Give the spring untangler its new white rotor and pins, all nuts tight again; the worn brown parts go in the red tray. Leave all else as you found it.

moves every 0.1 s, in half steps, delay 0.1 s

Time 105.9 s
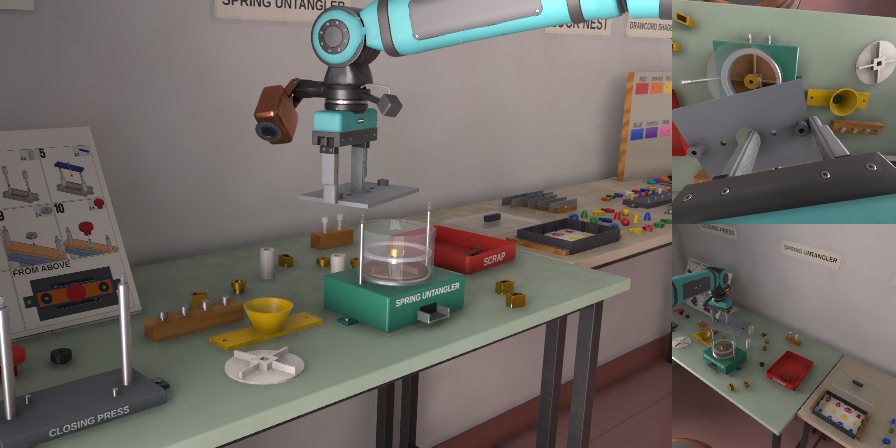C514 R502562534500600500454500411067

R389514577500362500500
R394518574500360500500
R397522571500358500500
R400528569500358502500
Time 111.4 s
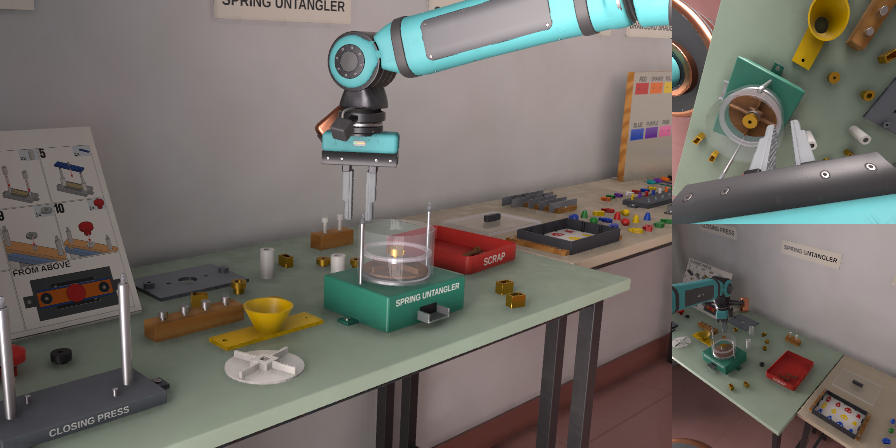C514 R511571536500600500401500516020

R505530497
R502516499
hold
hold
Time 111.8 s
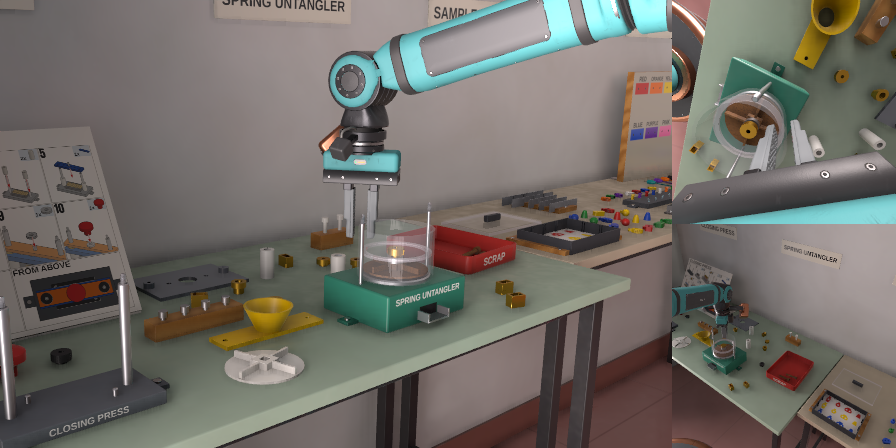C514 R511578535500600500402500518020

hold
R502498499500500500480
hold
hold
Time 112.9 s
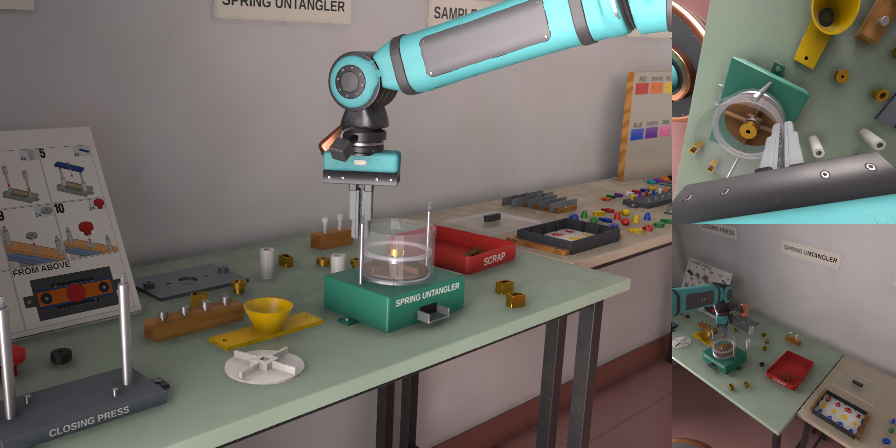C514 R511577536500600500402500518004

R502364499
R502356499
R506364501500502500500
R524394512500508500500
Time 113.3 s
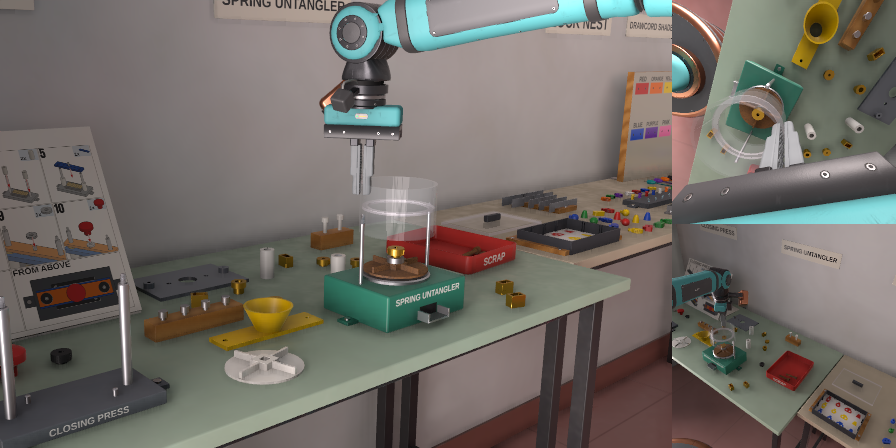C514 R511558536500600500402500518004

R549426527500516500500
R583458548500530500500
R611478566500542500500
R630492579500554500500
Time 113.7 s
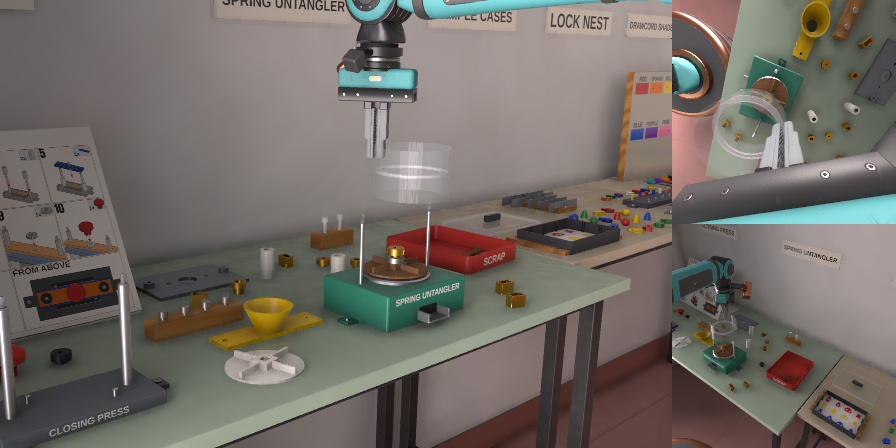C514 R518547540500600500404500527004

R642500584500562500500
R643506586500570498500
R645512587500576498500
R645518587500580498500
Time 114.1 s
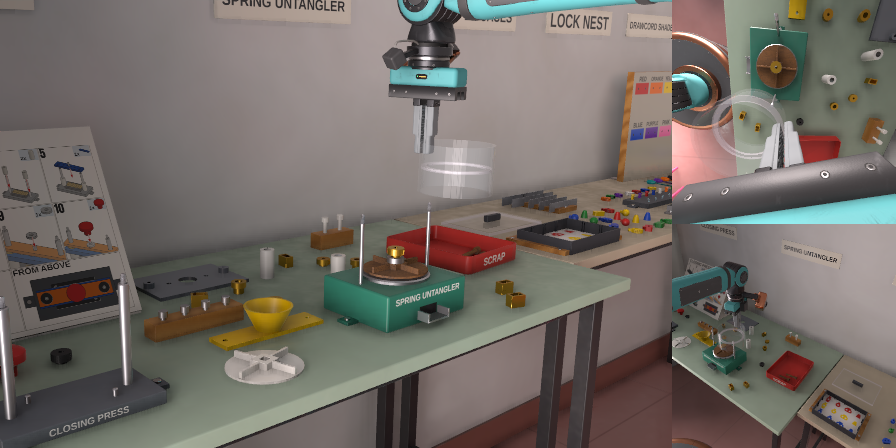C514 R538547552499600499417499555004

R645524587500584498500
R643530584500586498500
R642538584501588496500
R638548581501586496500
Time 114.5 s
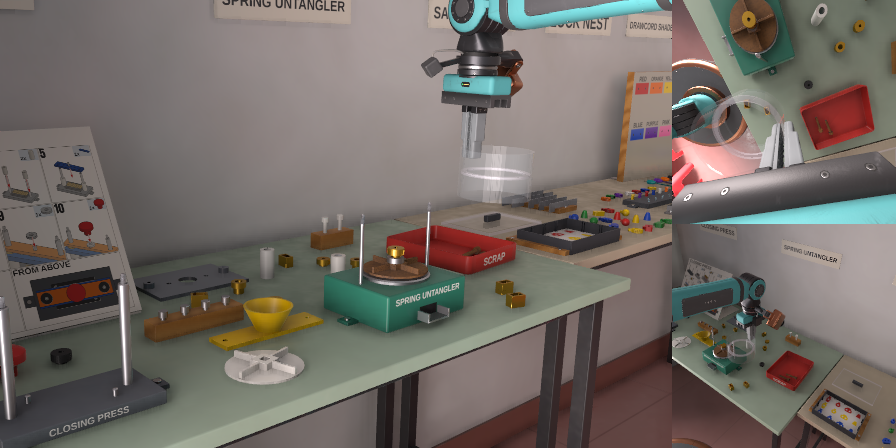C514 R559551565499600499448500585004

R636560581501584496500
R629576577500582498500
R620590572500578498500
R604610562500572498500
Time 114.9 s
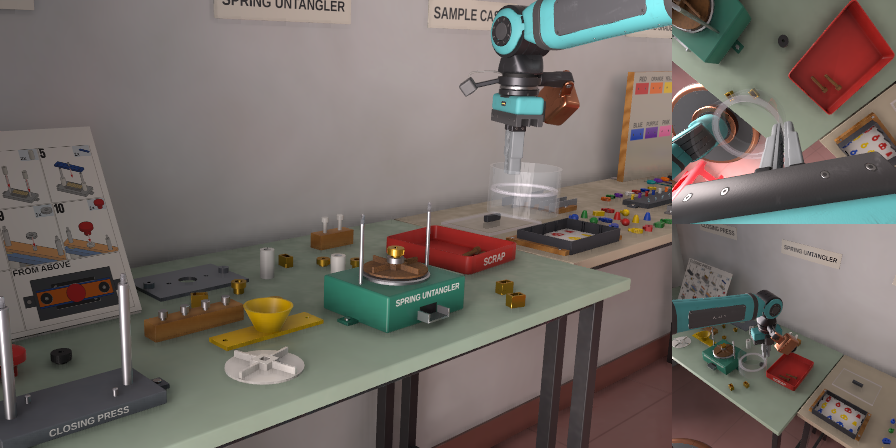C514 R579560577499600500488500599004

R588624552500566498500
R565634537500556498500
R543632524500546498500
R524610510500532498500
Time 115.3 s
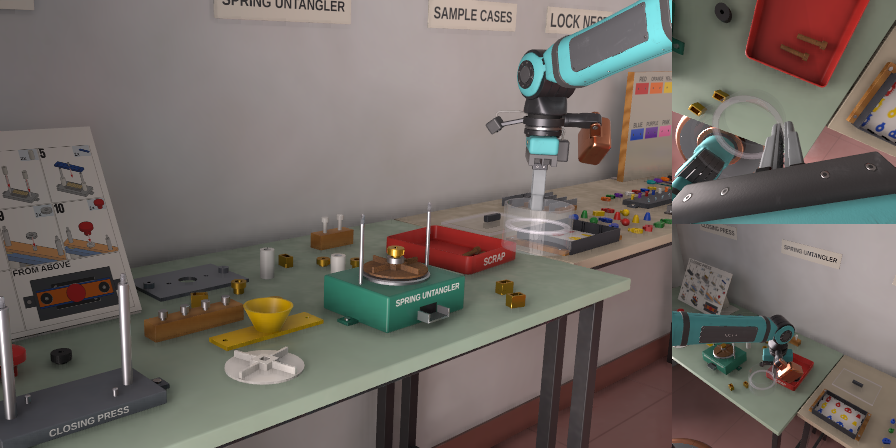C514 R592578585499600500522500598004

R512582503
R504548499500508500500
hold
hold
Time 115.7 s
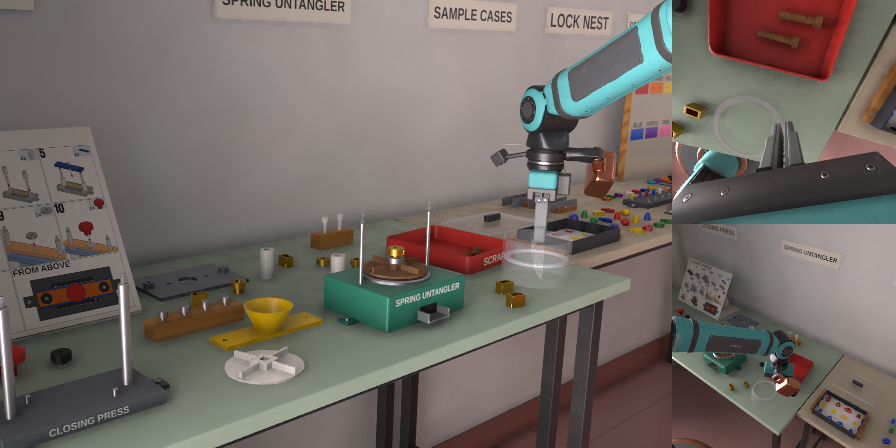C514 R594591586500600500532500595004

hold
hold
R500500498500500500516
hold
hold
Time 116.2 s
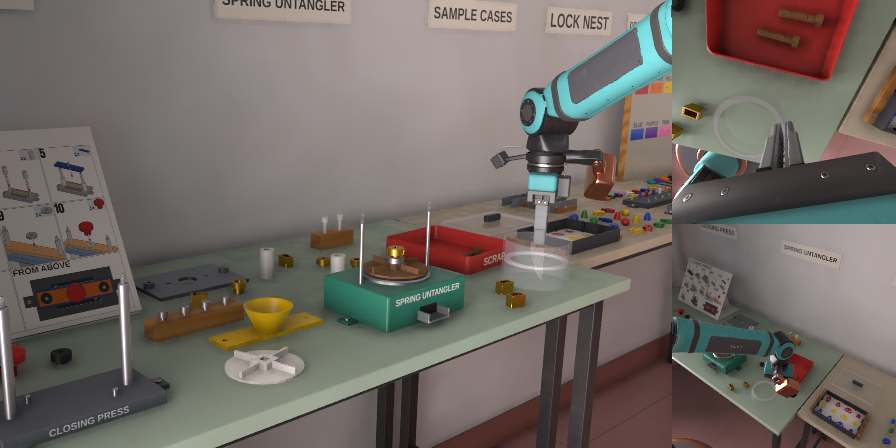C514 R594591586500600500532500595005

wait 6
R499498498
hold
hold
R500464498
R499430496
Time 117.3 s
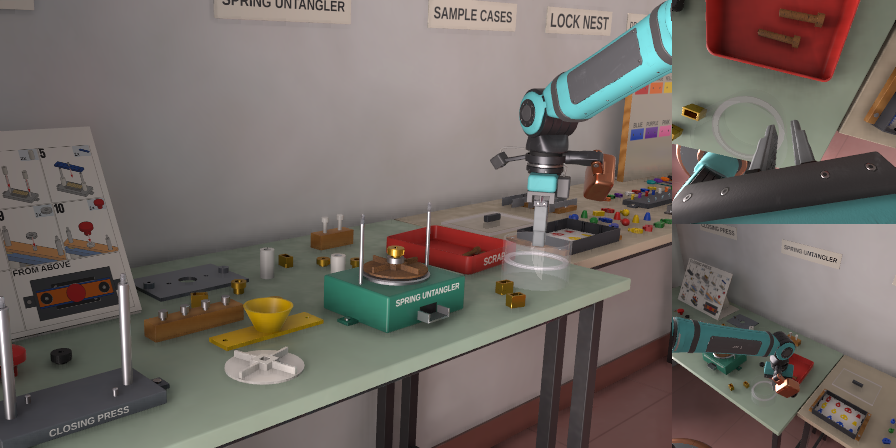C514 R594592586500600500532500595020

R490392489
R478374480
R456376464
R433388446500500500514
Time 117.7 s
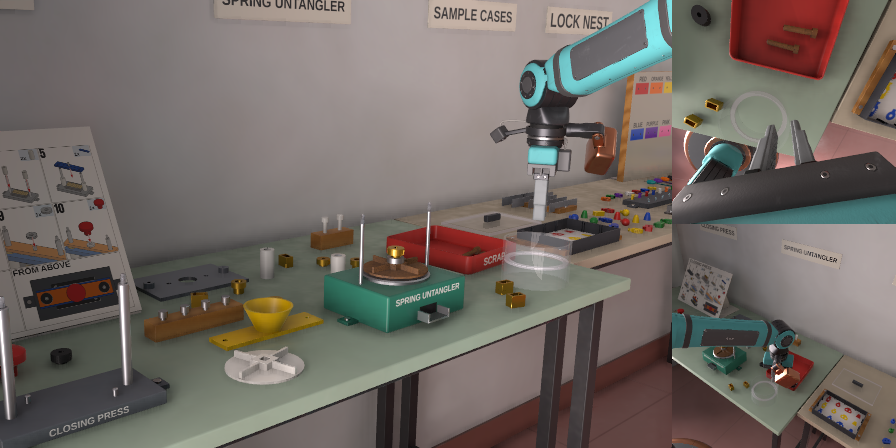C514 R593580585500600500532500595020

R413410430
R399430418
R391452412
R387466409
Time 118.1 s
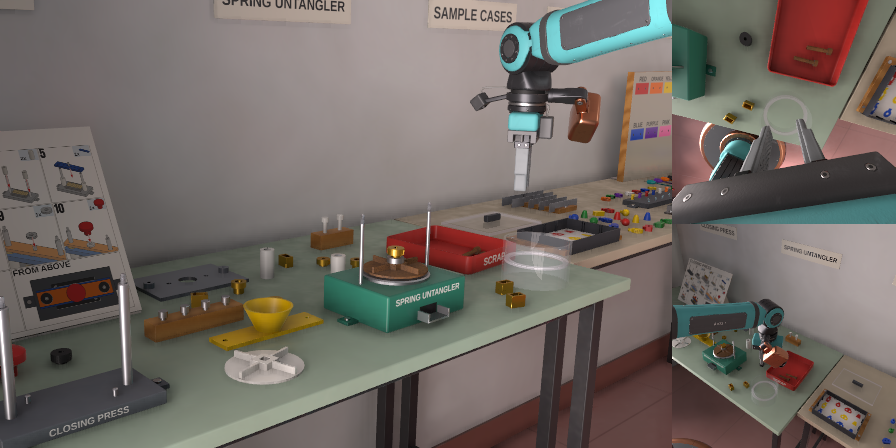C514 R579564575501600500532500595034

R383478408
R382486406
R380492405
R380496405
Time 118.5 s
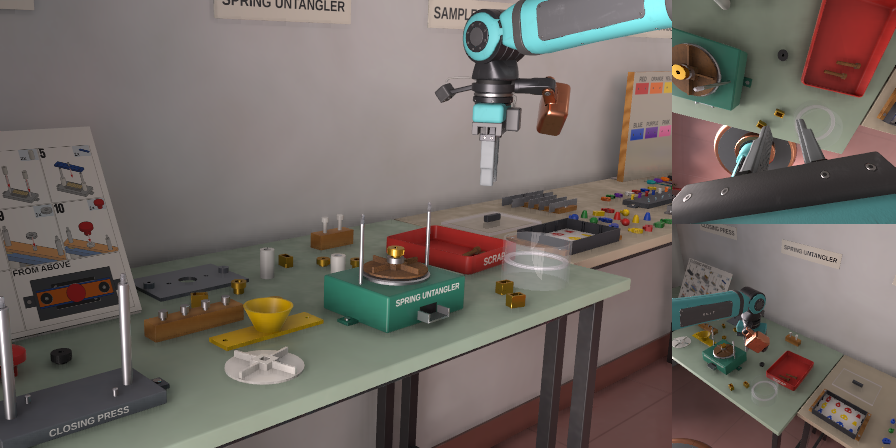C514 R562560562501600500532499595034

R380498405
R382500406
R382504406
R383510408
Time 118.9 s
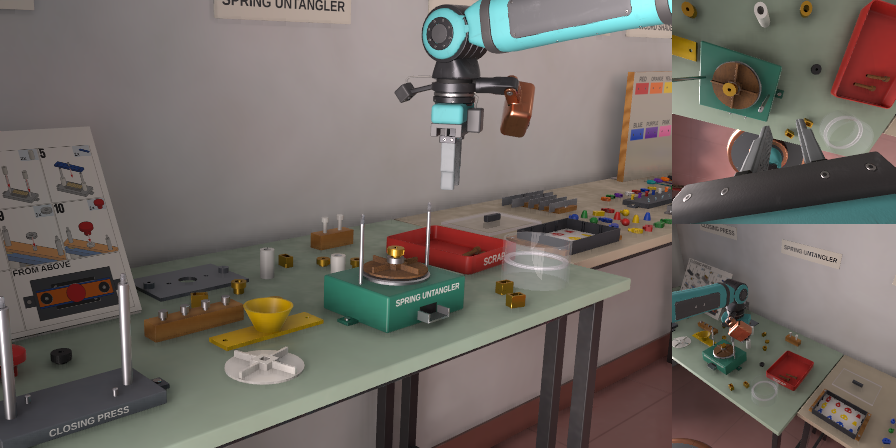C514 R544560548501600501532499595034

R393534417
R409560427
R435590446
R458608464
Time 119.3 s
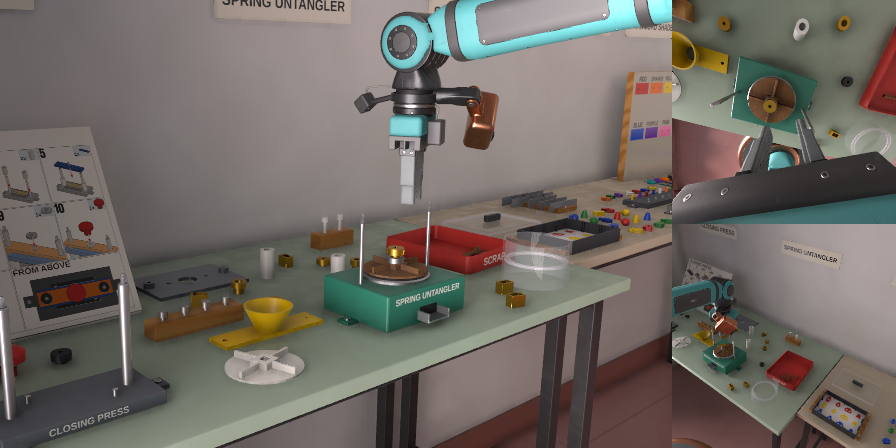C514 R530563537501600501532499595034

R478606480
R490592489
R497562495
R500534498
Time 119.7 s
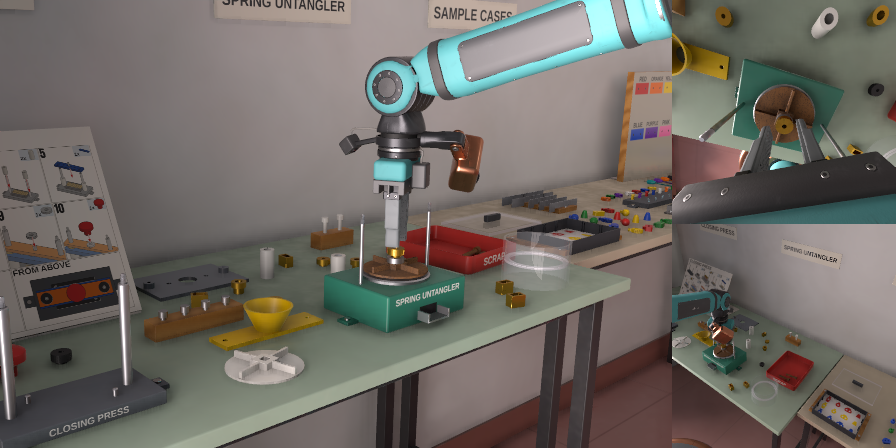C514 R524579533500600500532500595034

hold
hold
hold
hold
hold
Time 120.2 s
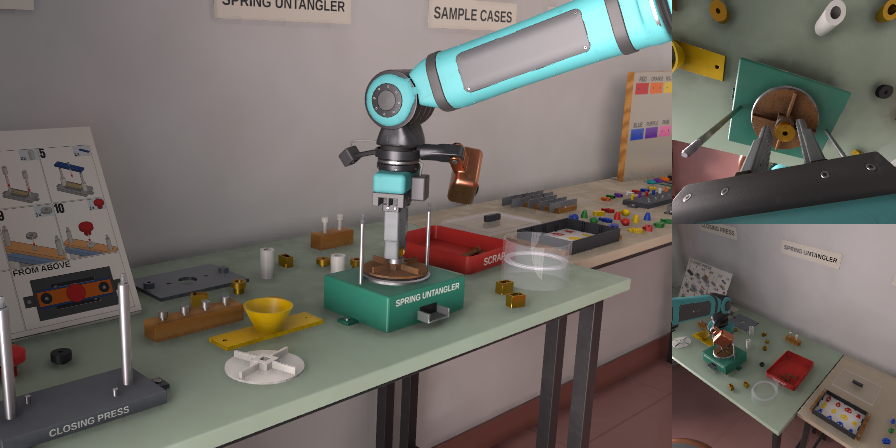C514 R524584533500600500532500595034

R502498500
hold
hold
R502498500500500500480
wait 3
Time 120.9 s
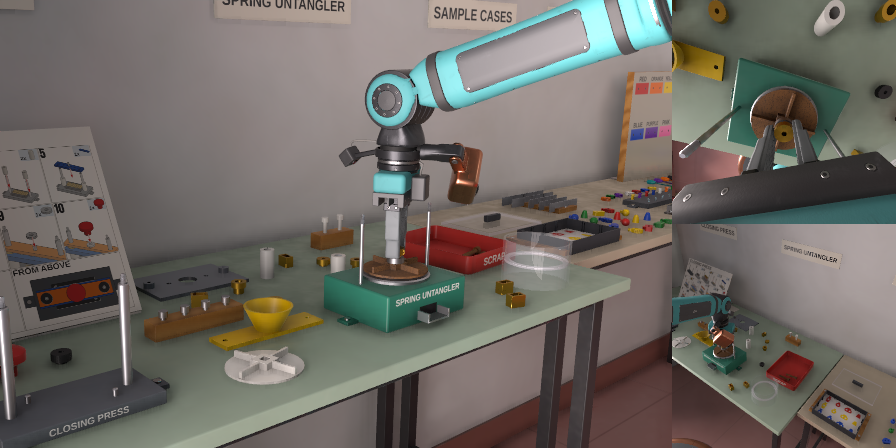C514 R524584533500600500532500595024

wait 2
R502498499500454500500
R502498499500408500500
R502498499500366502500
R502498499500348502500
R502498499500340502500
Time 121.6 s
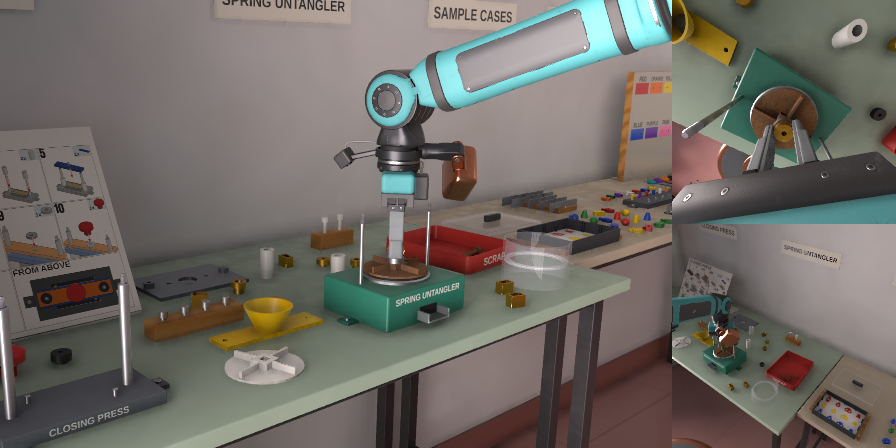C514 R524584533500600500499500600024

R502498500502338500500
R502498500502338500500
R500498500501340502504
R500498500500340502500
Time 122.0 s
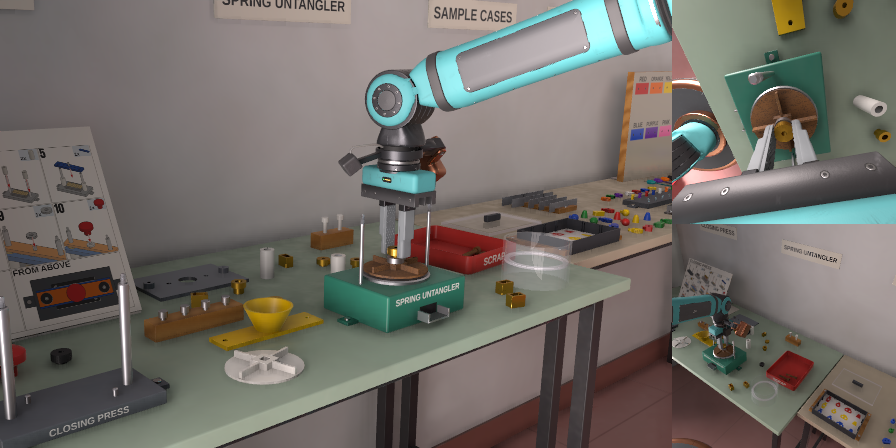C514 R524584533500600500426500567023

R500498500500338502500
R500498500500338502500
R500498500500338502500
R500498500500338502500
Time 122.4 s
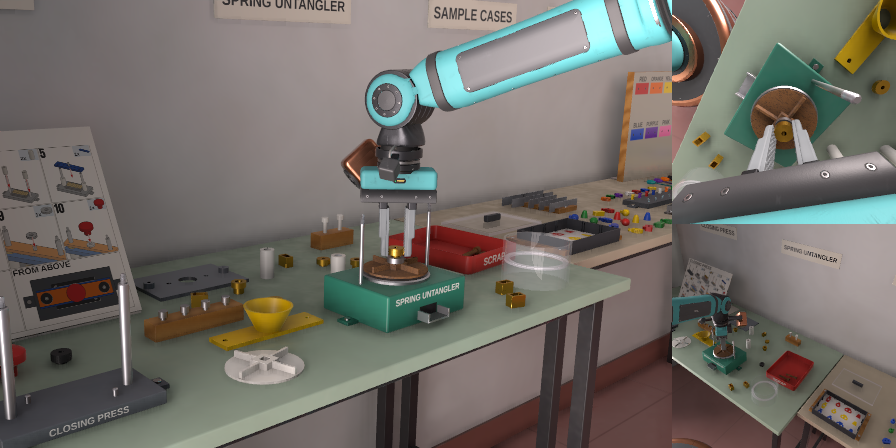C514 R525584533501600500400501491023

R500498500500340502500
R500498500500340502500
R500498500500340502500
R500498500500338502500
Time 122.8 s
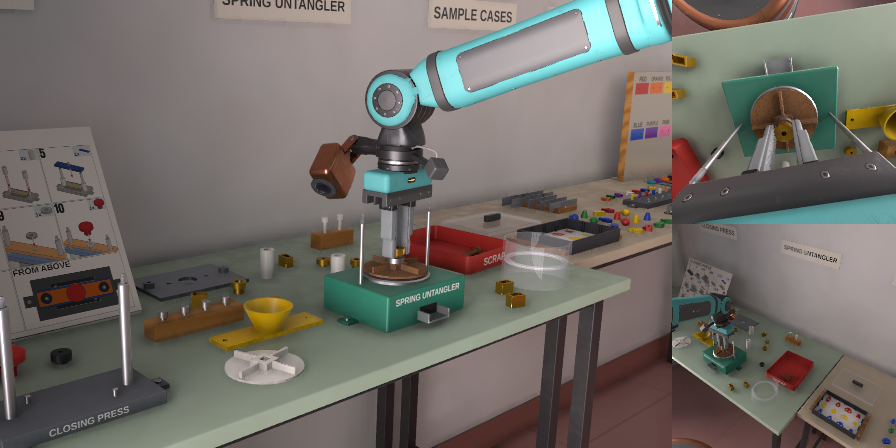C514 R525583533500600500440500420023

R500498500500338502500
R500498500500338500500
R500498500498340500500
R500498498498340500500
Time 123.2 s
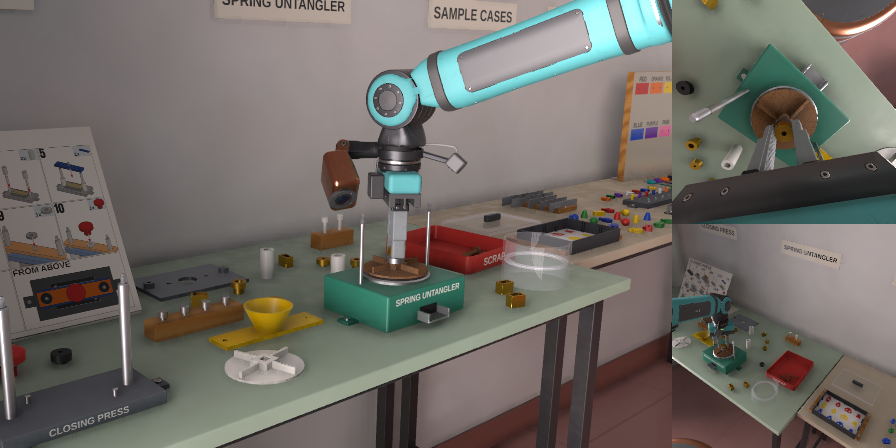C514 R525583533500600500509500400023

R500500498498340500500
R500500498500338500500
R500500498500338500500
R500500498500338500500
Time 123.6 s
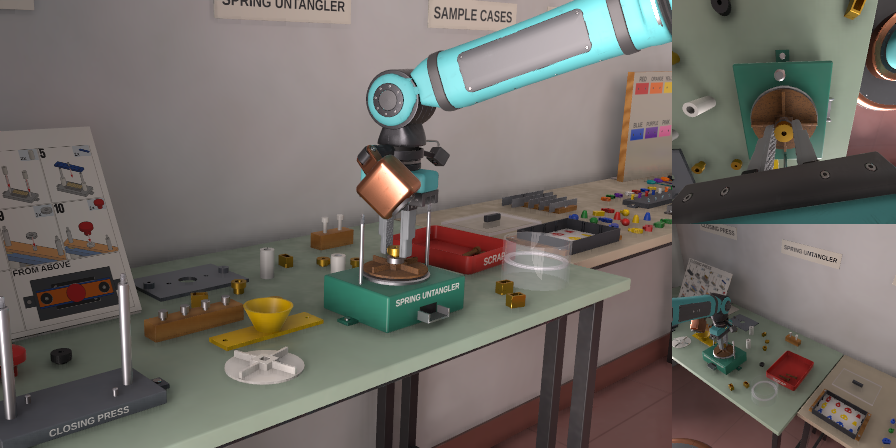C514 R525583533500600500585500448023

R500500498500340500500
R500500498500340500500
R500500498500346500500
R500500498500384500500
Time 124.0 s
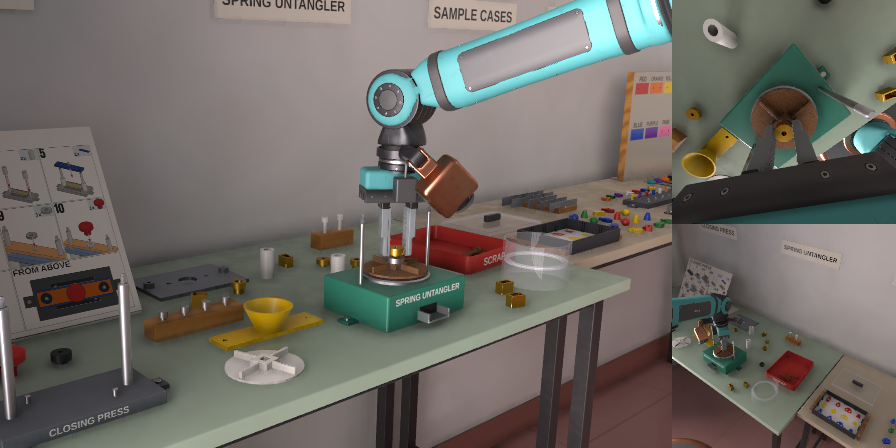C514 R524583533500600500596500528023

hold
hold
hold
hold
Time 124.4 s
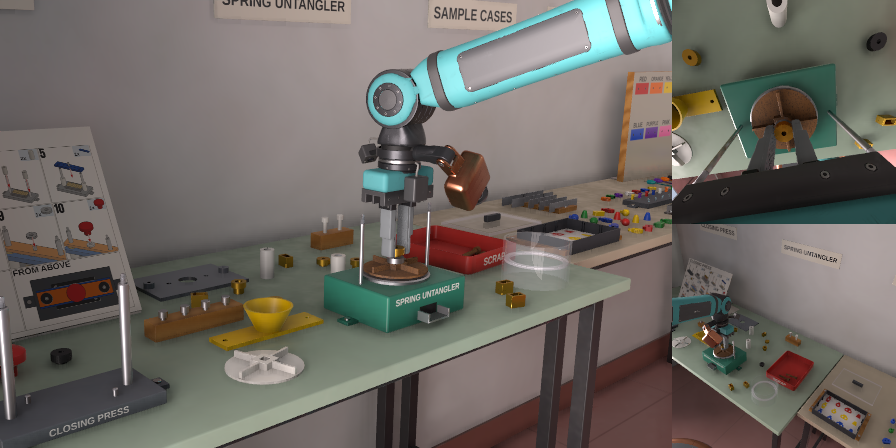C514 R524583533500600500571500571023

hold
R500500498500544500510
R500500498500588500508
R500500498500626500500
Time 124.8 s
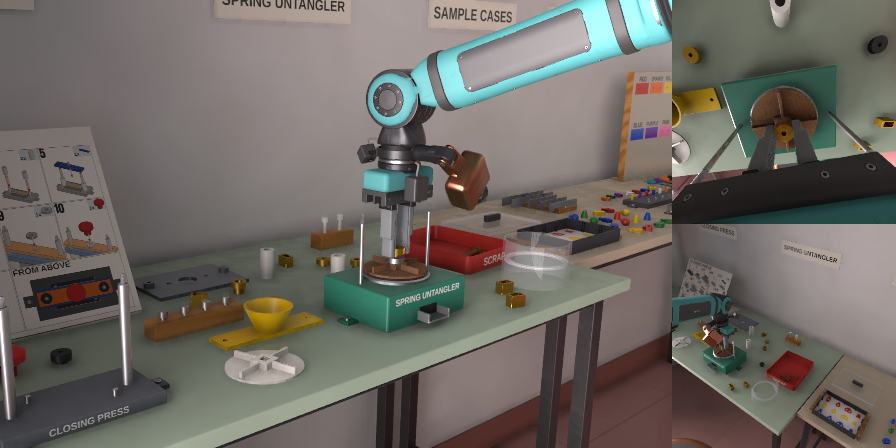C514 R524583533500600500572500570029

R502498500500644500500
R502496500500650500500
R502496500500652500500
R502498499500652500500
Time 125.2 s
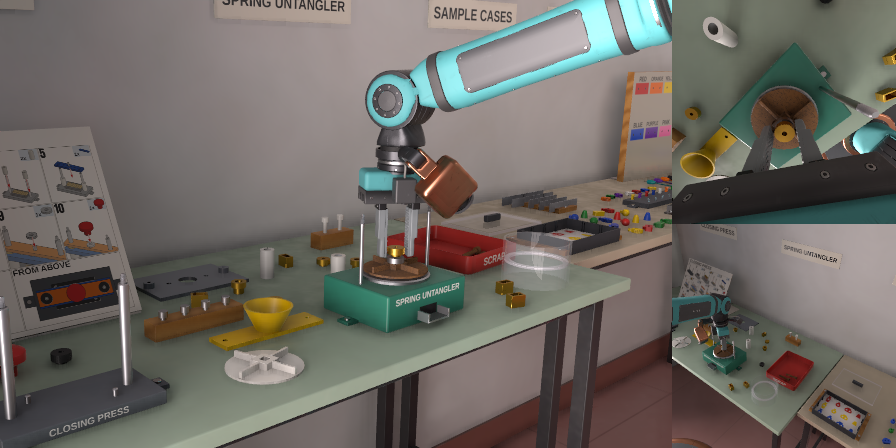C514 R524584533500600500600500509031

R502498499500652500500
R502498499500652502500
R502498499500652502500
R502498500500652502500
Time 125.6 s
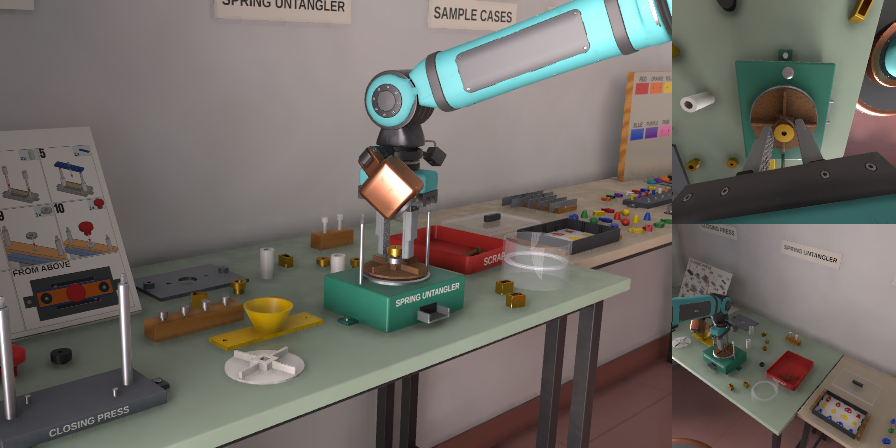C514 R524584533500600500577500436031

R502498499500652500500
R500498500500652500500
R500498498500652500500
R500498498500652500500
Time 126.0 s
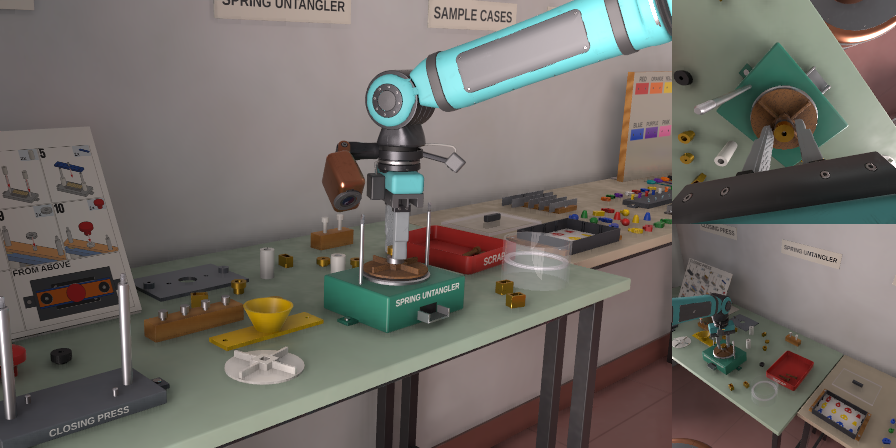C514 R524584533500600500509500400031

R502498499500652500500
R502496499502652500500
R502496500502652500500
R502496500502652500500
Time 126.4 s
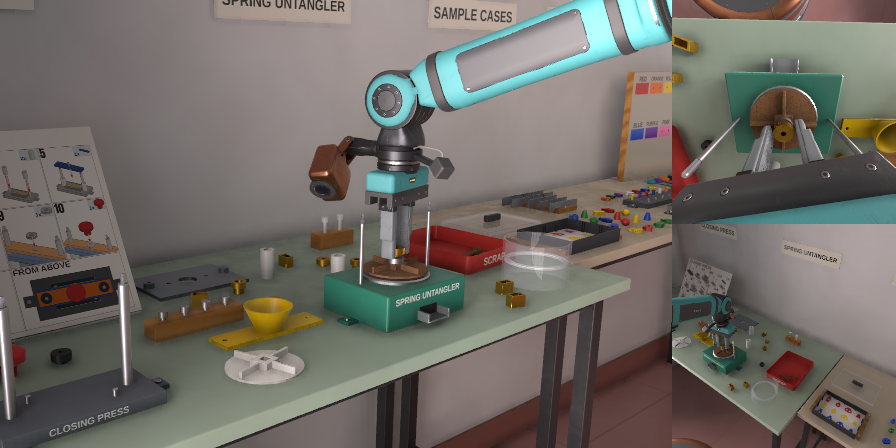C514 R524584533500600499435500424031

R502498500500652500500
R502498499500652500500
R500498498500652500500
R500498498500652500500
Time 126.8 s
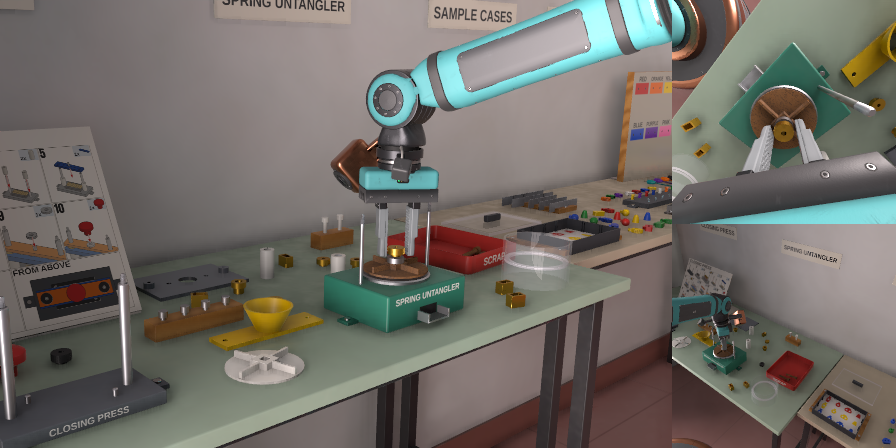C514 R524584533500600500402500482031

R500498498500652500500
R502498499500652500500
R502498499500652498500
R502498500500652498500
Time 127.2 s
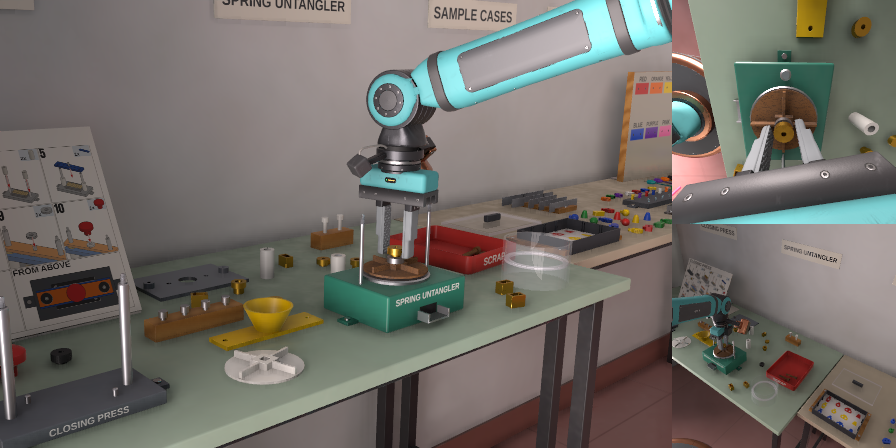C514 R524584533499600500418500557031

R502498500498646500500
R502498500500608500500
R502496500500558500487
R502496500500486500500
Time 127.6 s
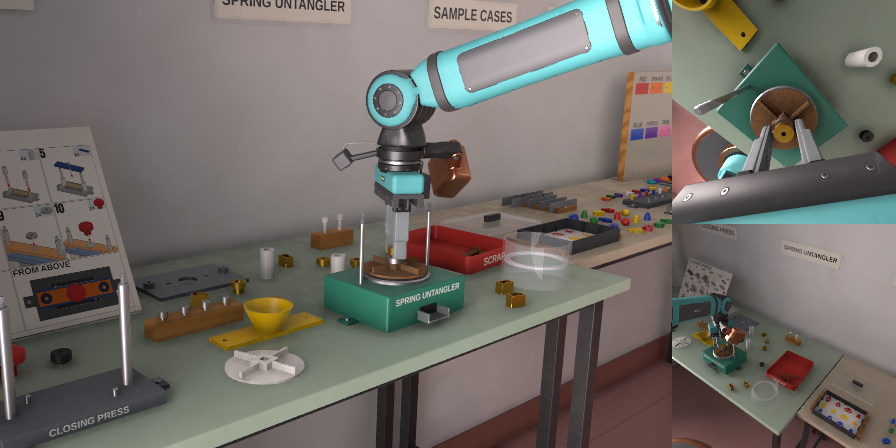C514 R525584533500600500489500599031

R502496500500424500500
R502496500500380500500
R502496500500358500492
R502496500500350500500
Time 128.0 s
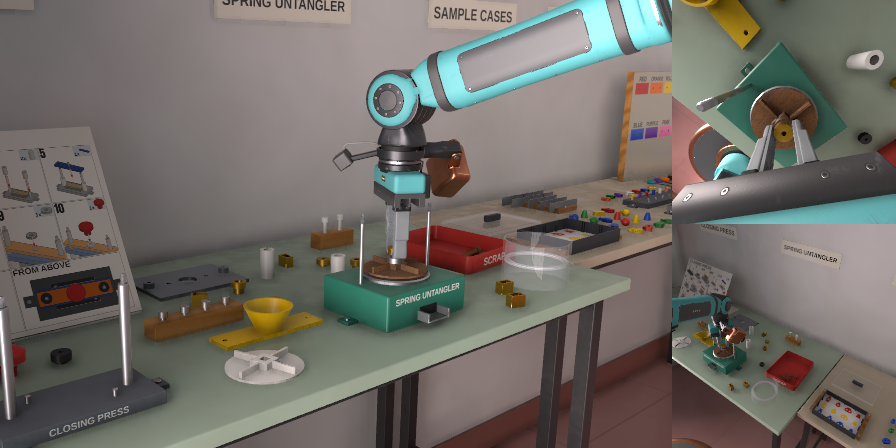C514 R525584533500600500478500598024

R502496500500348500500
R502496500500348500500
R502496500500348500500
R502496500500348500500
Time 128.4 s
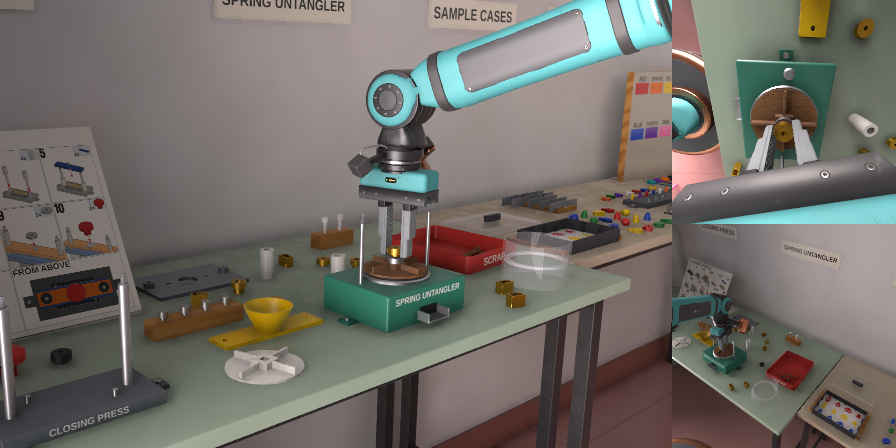C514 R525584533500600500411500546024

R502496500500348500500
R502496500500348500500
R502496500500348500500
R502496500500348500500
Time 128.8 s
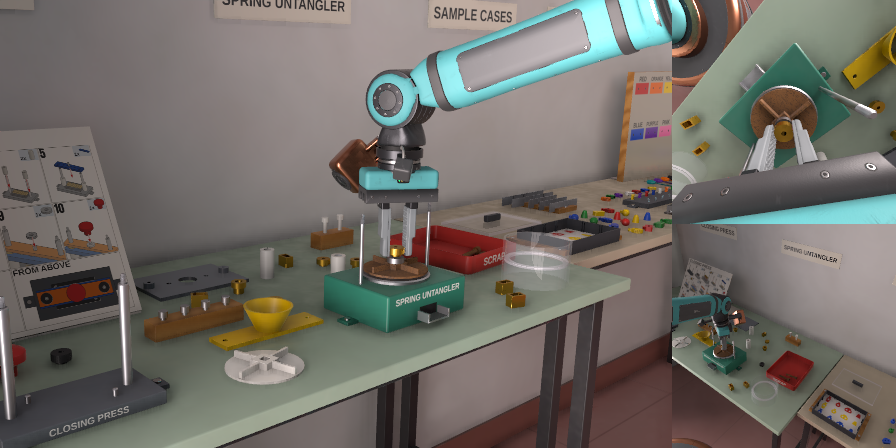C514 R525583533500600500405500470024

R502496500500348500500
R502498500500348500500
R502498500500348500500
R502498500500348500500
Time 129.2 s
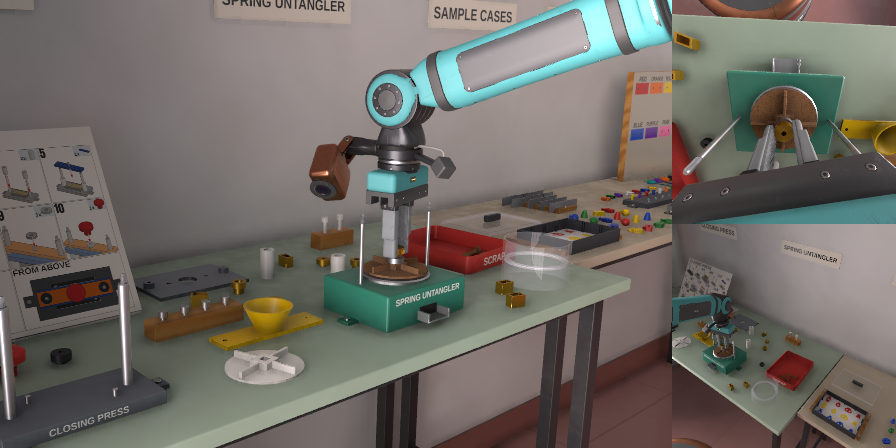C514 R524583533500600500454500411024

R504498501500348500500
R504498501500348500500
R504498501500348500500
R504498501500348500500
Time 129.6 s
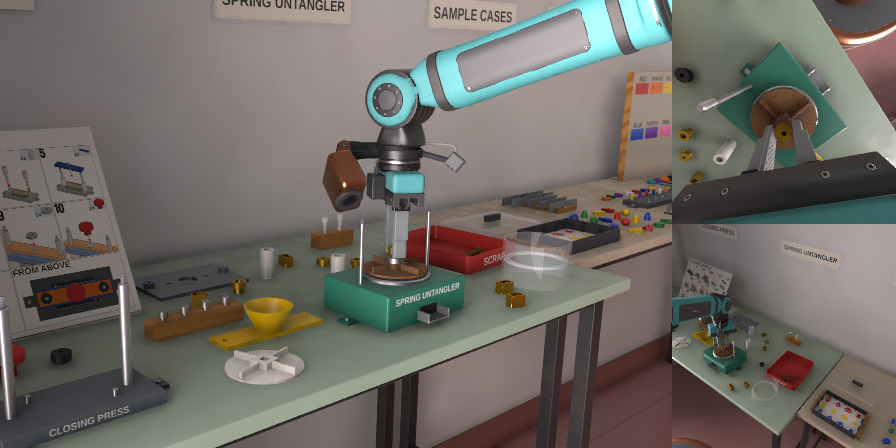C514 R524583533500600500530500405024

R502498500500348500500
R502498500500348500500
R502498500500348500500
R502498500500346500500
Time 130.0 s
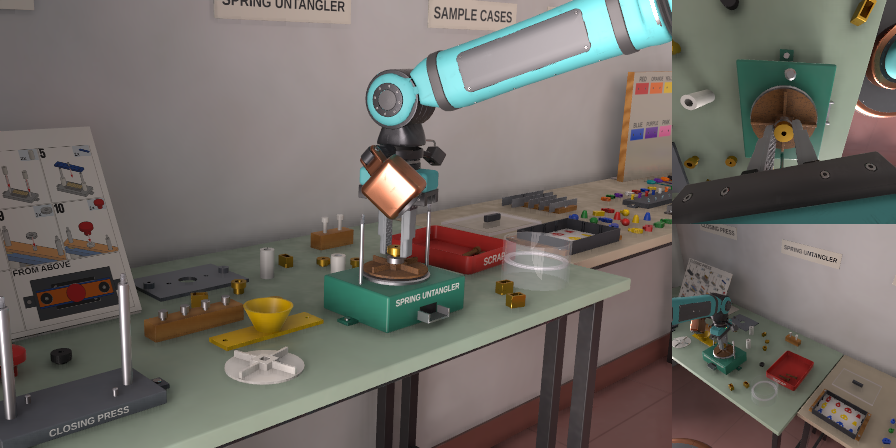C514 R525583533500600500589500454024

R502498500500346500500
R502498500500348500500
R502498500500356500500
R502498500500392500500
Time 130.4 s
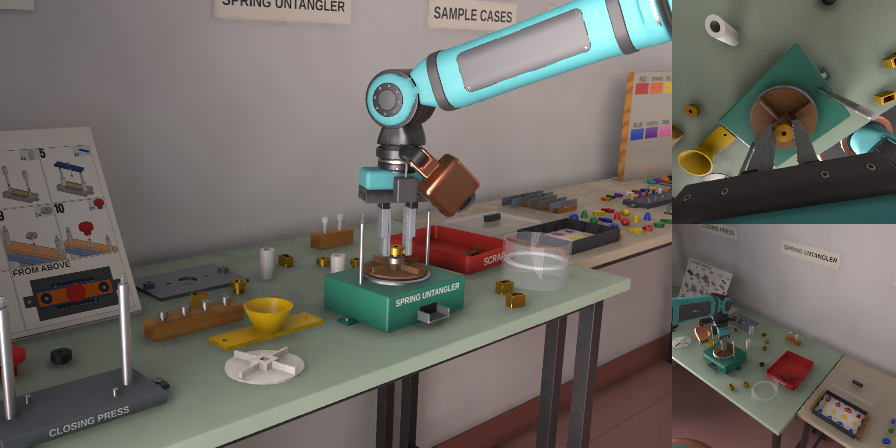C514 R525583533500600500595500531024

R502498500500434500500
hold
hold
hold
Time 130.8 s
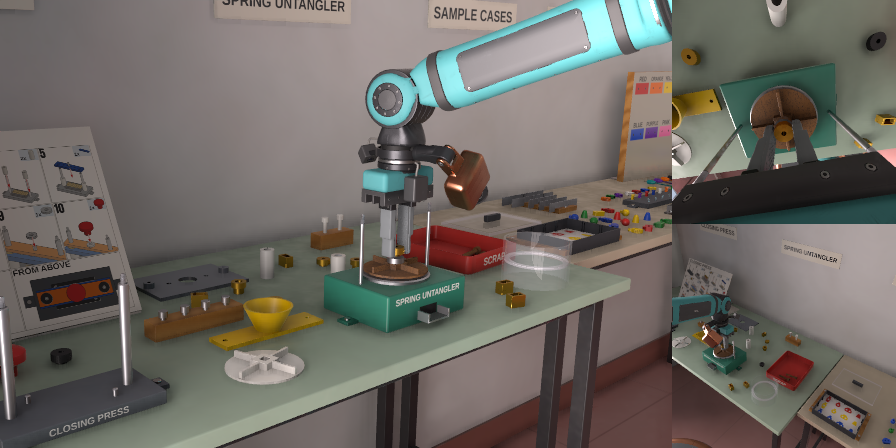C514 R525583533500600500571500571024

hold
R502498500500544500510
R502498500500588500507
R502498500500628500500
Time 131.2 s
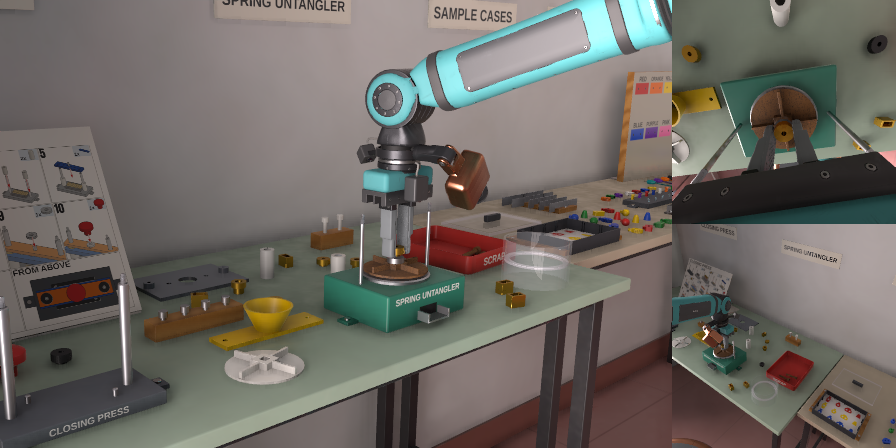C514 R525583533500600500571500570030

R502498499500644500500
R502498499500650500500
R502498499500652500500
R502498500500652500500
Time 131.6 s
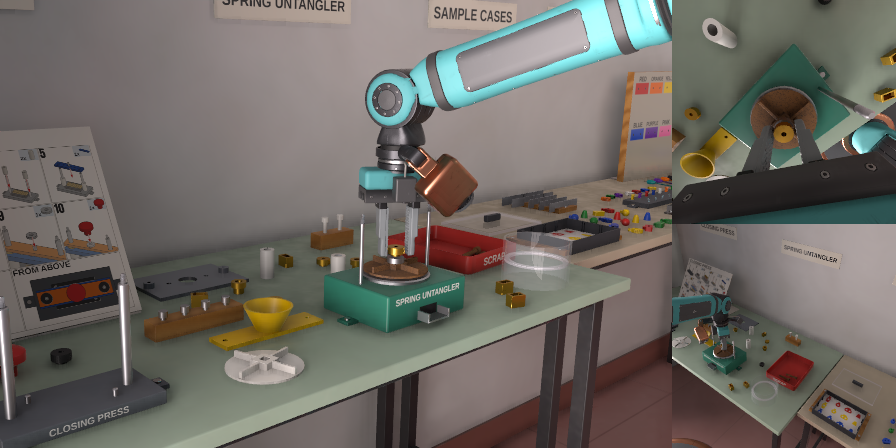C514 R525583533500600500600500509031

R502498500500652502500
R502498500501652502500
R502498499502652500500
R502498499500652500500
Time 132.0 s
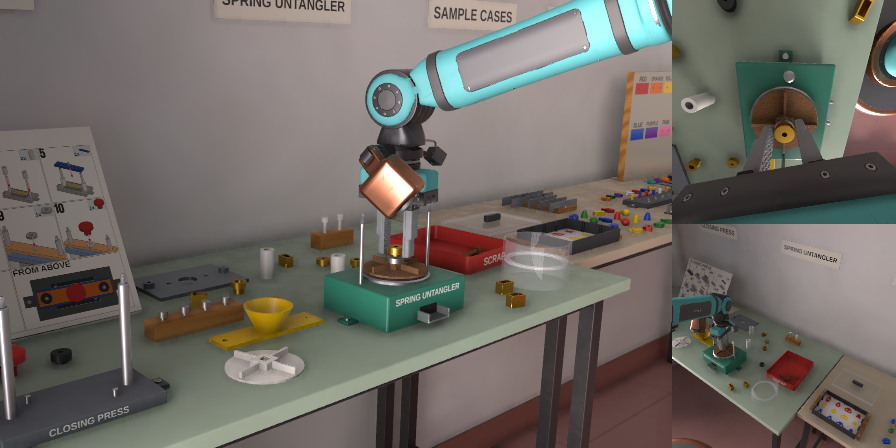C514 R525583533500600500577500436031

R500498498500652500500
R500498498500652500500
R500496498500652500500
R502496499502652500500
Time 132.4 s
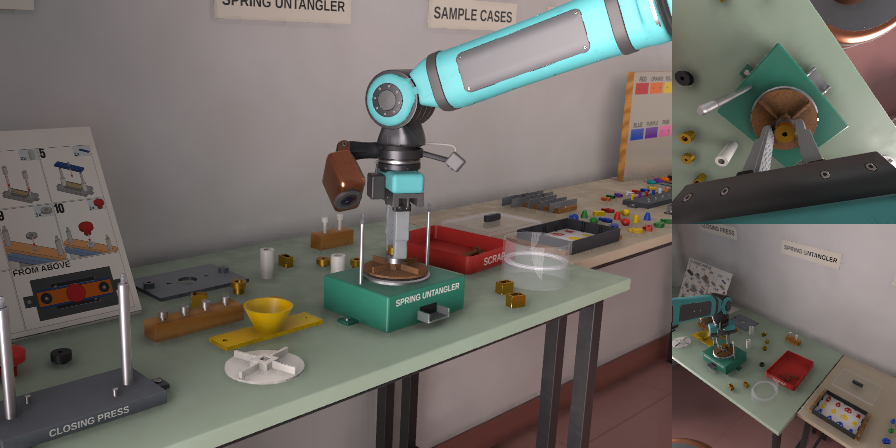C514 R525583533500600500509500400031

R502498500502652500500
R502498500502652500500
R502498500500652500500
R502498499500652500500
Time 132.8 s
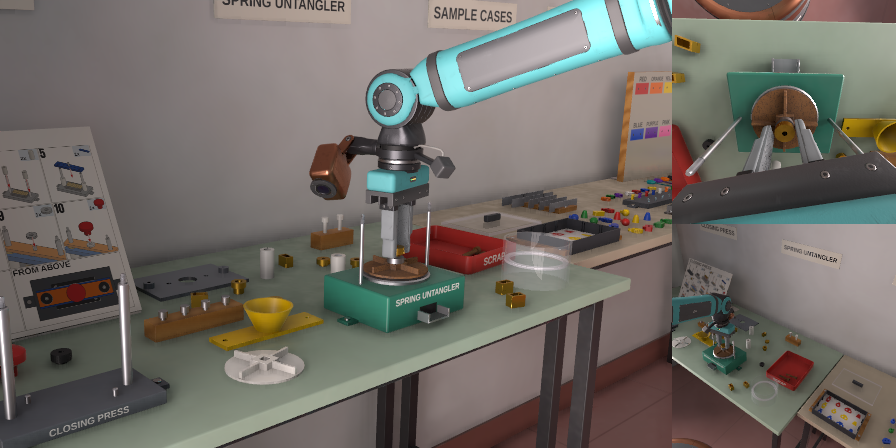C514 R525583533500600500436500424031

R502498499500652500500
R500498498502652500500
R500498498502652500500
R500498498500652500500
